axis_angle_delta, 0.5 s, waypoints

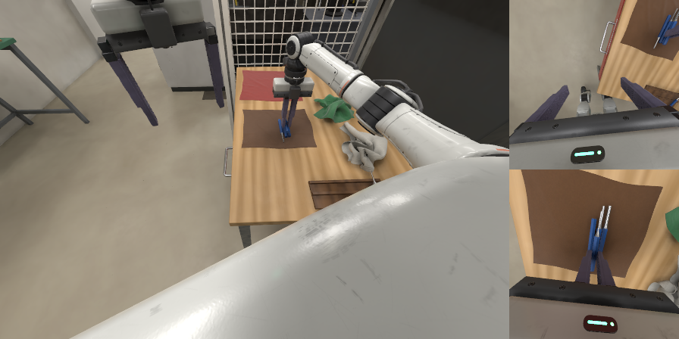R 575 -386 913, -7 4 -100, -39 -92 -1, 13. L 474 -41 1147, 0 0 -100, 0 -100 0, 128. Base. Head -26 54. Camera 135 -32 1360, 52 -25 -81, -44 -90 0

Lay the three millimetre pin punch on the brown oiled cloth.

right position: 1.6 -0.2 -2.1; rotation: -0.55 -0.69 0.46 0.4; gripper: 0.8
left position: 0.0 0.0 0.0; rotation: -0.50 0.87 0.03 0.1
